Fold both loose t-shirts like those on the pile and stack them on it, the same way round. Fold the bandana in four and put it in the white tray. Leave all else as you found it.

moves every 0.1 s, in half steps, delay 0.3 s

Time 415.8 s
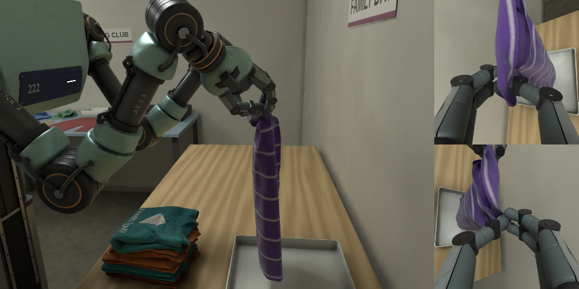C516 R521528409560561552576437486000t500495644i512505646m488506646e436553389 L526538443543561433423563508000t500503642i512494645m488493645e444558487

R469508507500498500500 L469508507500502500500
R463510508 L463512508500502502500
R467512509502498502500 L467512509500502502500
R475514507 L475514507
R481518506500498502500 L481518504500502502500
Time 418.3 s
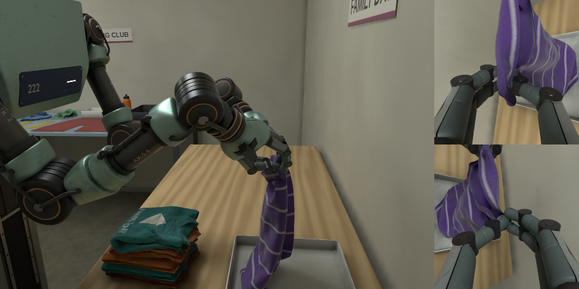C516 R530559409562563546577439481000t500495644i512505646m488506646e425561393 L535570443547563439421561503000t500503642i512494645m488494645e435563489

R541538496495508493500t500511495 L541538494503492492500t500483490
R541538494495508493500t500510495i500492496m500491496 L539540492503492492500
R541538494495508493500t500511495i500491496m500490496 L539538492505490492500
R541540494495510493500t500510495i500492496m500491496 L541540492505490492500
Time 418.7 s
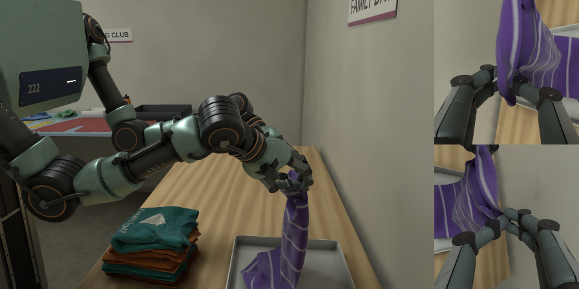C516 R540568407566563542574437478000t500495645i512505646m488506646e428559393 L545579441553563443423564500000t500503642i512494645m488494645e438561488

R541538494495510493500t500511495i500491496m500490496 L539538492503492492500
R539538494494510495500t500510495i500492496m500491496 L539538494503492492500
R537538496492510495500 L539538494503492492500
R537538496493510493500t500512493i500490495m500489495 L539538494503492492500
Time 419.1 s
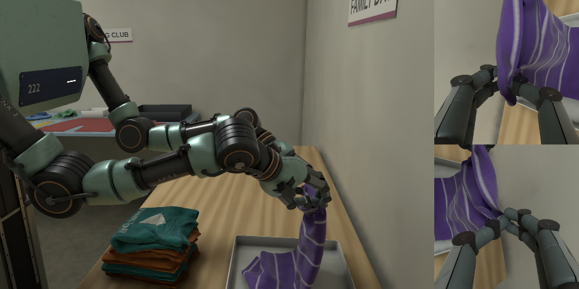C516 R550577406571561535570433477000t500495645i512505646m488506646e430557393 L555587440559562448426568497000t500503642i512494645m488494645e442559486

R537540496495510493500t500510495i500492496m500491496 L537538494503494494500
R535534496497508494500 L535534494503494494500
R523520496 L521520496
L504506500
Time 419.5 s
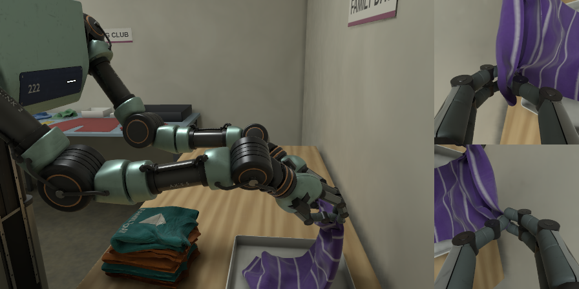C516 R558585405575560528566429475000t500495645i512505646m488506646e435555394 L563596439565559453430572494000t500503642i512494645m488494645e448555485

R496498500
hold
R496496502
hold
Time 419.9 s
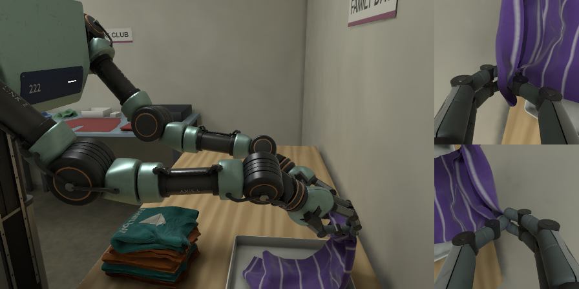C516 R564591404578558524563427474000t500495645i512505646m488506646e438552393 L569601438568558455432573493000t500503642i512494645m488494645e453551484

L500498500
R500498500 L500498500
hold
hold
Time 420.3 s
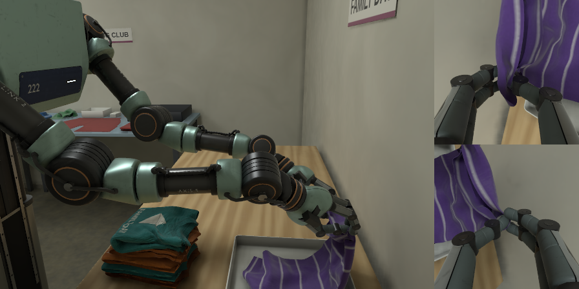C516 R563591404578558524563427474000t500495645i512505646m488506646e438552393 L568601438568558455432573493000t500503642i512494645m488494645e453551484

R496496500
hold
R490508501500500502500 L490504501500500502500
R475526503501498506500 L479512504501502506500
R463540506501498510500 L469520505501502512500
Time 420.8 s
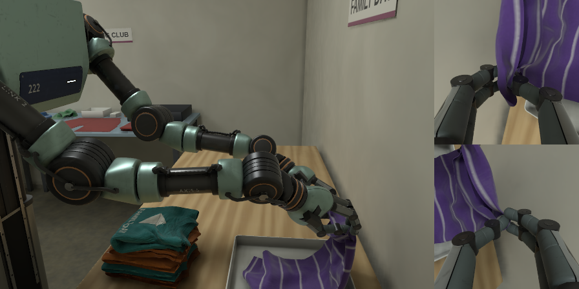C516 R564590404578558524563427474000t500495645i512505646m488506646e438551393 L569601438568558455432573493000t500503642i512494645m488494645e453551484

R459542508503498512500 L467524507501502512500
R459542508502498514500 L467526507500502514500
R459542508502496518500 L465526506502504514500i500515492
R459540506502496518500 L467526507504504517500
